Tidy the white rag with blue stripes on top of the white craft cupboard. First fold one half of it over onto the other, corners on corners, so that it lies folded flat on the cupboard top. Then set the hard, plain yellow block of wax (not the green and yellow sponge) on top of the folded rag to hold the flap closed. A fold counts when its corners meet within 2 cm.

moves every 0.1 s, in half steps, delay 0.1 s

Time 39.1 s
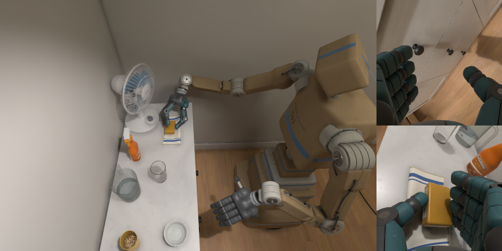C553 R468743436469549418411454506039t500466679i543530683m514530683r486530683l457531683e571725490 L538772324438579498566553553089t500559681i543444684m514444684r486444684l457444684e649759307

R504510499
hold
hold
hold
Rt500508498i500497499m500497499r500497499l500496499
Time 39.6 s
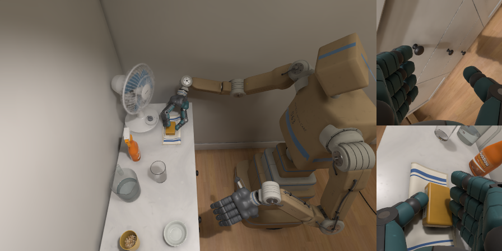C553 R468745436469549418411454506039t500466679i543531683m514530683r486530683l457531683e571726490 L538772324438579498566553553089t500559681i543444684m514444684r486444684l457444684e649759307

Rt500499500i500499500m500499500r500499500l500499500
Ri500501500m500501500r500501500l500501500
Rt500499500i500502500m500502500r500502500l500502500
Rt500499500i500503500m500503500r500503500l500503500
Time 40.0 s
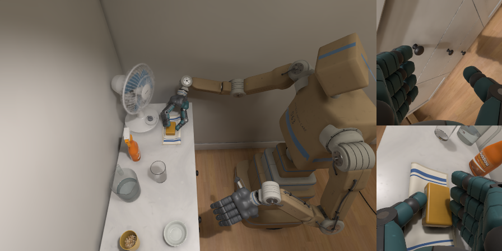C553 R468745436469549418411454506043t500463680i543532683m514532683r486532683l457532683e571726490 L538772324438579498566553553089t500559681i543444684m514444684r486444684l457444684e649759307

Rt500498500i500503500m500503500r500503500l500503500
Rt500495500i500505500m500505500r500505500l500505500
hold
Rt500497500
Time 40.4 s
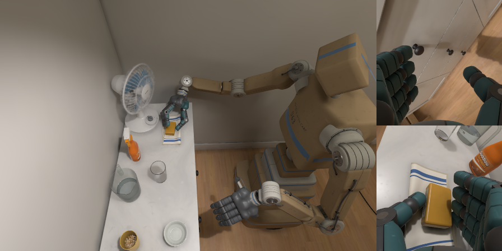C553 R468745436469549418411454506051t500460680i543537683m514537683r486537683l457537683e571726490 L538772324438579498566553553089t500559681i543444684m514444684r486444684l457444684e649759307

hold
R502492501t500497500i500503500m500503500r500503500l500503500
R502486501
R504472499t500494500i500505500m500505500r500505500l500505500
R504456499
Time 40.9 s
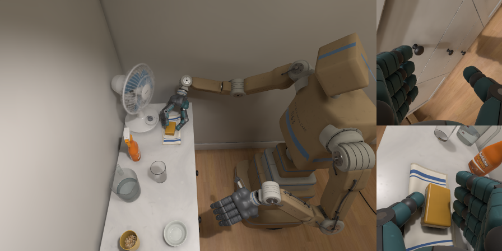C553 R468743436469549418411454506056t500458680i543540683m514540683r486540683l457540683e571725490 L537772324438579498566553553089t500559681i543444684m514444684r486444684l457444684e649759307

R506446500
R511446499502502501500
R520452496506504502500
R535454490512508502500
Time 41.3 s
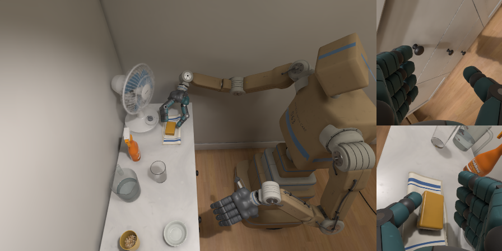C553 R470733436468550419412454506063t500454680i543543683m514543683r486543683l457543683e571724492 L537772324438579499566553553089t500559681i543444684m514444684r486444684l457444684e649759307

R550454482518512502500
R562456476522516503500
R569460474526520504500
R572466473528520505500
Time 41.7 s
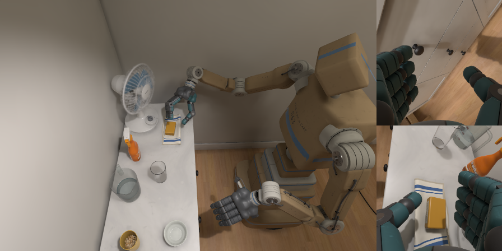C553 R481724432459560431413451509063t500454680i543543683m514543683r486543683l457543683e576731492 L538772324438579498566553553089t500559681i543444684m514444684r486444684l457444684e649759307

R572470473528520503500
R570474472528520503500
R555478478522514503500
R528488490511506499500
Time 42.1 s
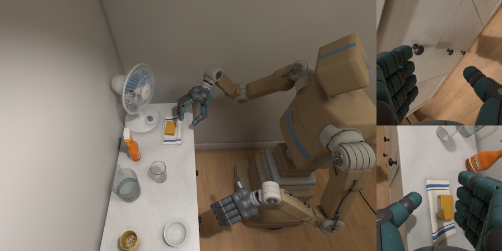C553 R495719426447570452417446512063t500454680i543543683m514543683r486543683l457543683e576737479 L538772323438579498566553553089t500559681i543444684m514444684r486444684l457444684e649759308

hold
R499500502
hold
hold
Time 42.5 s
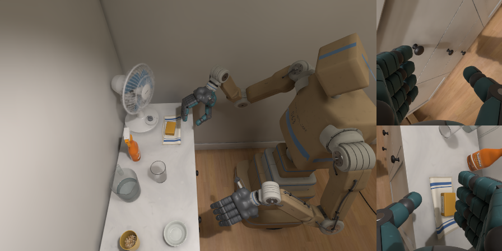C553 R497718426447572455417446512063t500454680i543543683m514543683r486543683l457543683e576736478 L537772323438579499566553553089t500559681i543444684m514444684r486444684l457444684e649759307

hold
hold
hold
hold
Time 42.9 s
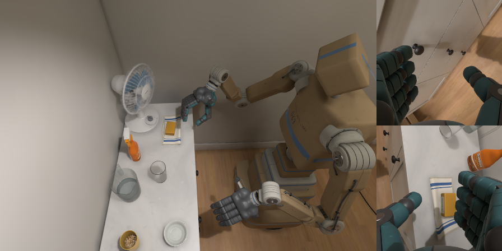C553 R497718426447572455416446512063t500454680i543543683m514543683r486543683l457543683e576736478 L538772323438579499566553553089t500559681i543444684m514444684r486444684l457444684e649759307

hold
hold
hold
hold
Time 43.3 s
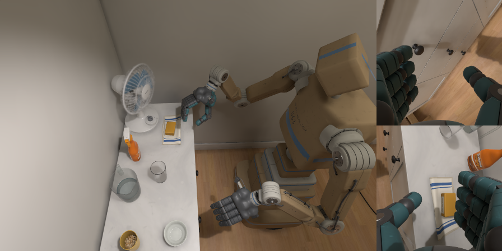C553 R497718426447572455416446512063t500454680i543543683m514543683r486543683l457543683e576736478 L538772323438579499566553553089t500559681i543444684m514444684r486444684l457444684e649759307

done
